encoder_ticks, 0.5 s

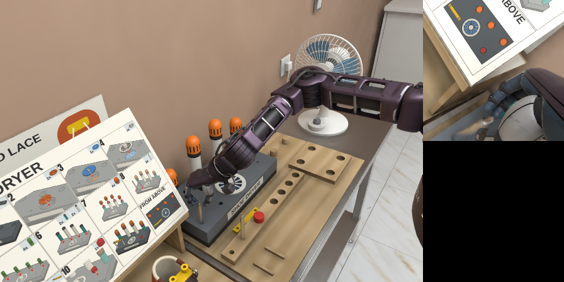R joints 88 29 -106 93 44 -58 79, 597 -58 163, 9 0 -100, 99 7 9, 19, tips 13 24 105, 20 55 105, 5 55 105, -8 33 55, -18 33 49. Torso joints 715. Base. Camera 322 514 794, 30 -77 -57, -95 -31 -8
3051,2381,842,3109,2546,1384,2952,19,13,24,105,20,55,105,5,55,105,-8,33,55,-18,33,49,715,0,0,2048

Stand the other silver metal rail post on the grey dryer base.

3093,2479,845,3269,2610,1412,2823,24,13,21,105,20,58,105,5,57,105,-8,34,55,-17,33,50,715,0,0,2048
